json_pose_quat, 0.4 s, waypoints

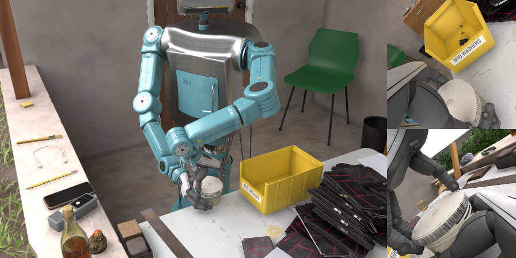R 468 275 35, -25 95 -17, 97 25 -1, 74, tips 16 2 126, 20 92 126, 4 89 125. L 475 264 73, 1 -1 -100, 94 -33 1, 84, tips 23 2 124, 20 -97 125, 2 -96 126. Camera 1339 801 816, -73 -50 -46, -56 83 -1
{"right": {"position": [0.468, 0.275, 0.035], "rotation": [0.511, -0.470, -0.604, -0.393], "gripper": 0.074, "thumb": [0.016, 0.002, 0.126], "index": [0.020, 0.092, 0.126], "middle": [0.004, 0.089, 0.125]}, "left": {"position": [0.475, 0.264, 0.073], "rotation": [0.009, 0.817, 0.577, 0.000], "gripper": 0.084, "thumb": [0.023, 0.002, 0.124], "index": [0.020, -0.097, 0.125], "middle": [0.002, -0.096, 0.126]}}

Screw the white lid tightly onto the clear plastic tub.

{"right": {"position": [0.467, 0.273, 0.035], "rotation": [0.514, -0.462, -0.611, -0.386], "gripper": 0.059, "thumb": [0.014, 0.039, 0.124], "index": [0.020, 0.069, 0.127], "middle": [0.004, 0.072, 0.123]}, "left": {"position": [0.477, 0.265, 0.074], "rotation": [0.005, 0.859, 0.512, -0.001], "gripper": 0.069, "thumb": [0.008, -0.044, 0.119], "index": [0.021, -0.065, 0.124], "middle": [0.005, -0.084, 0.125]}}
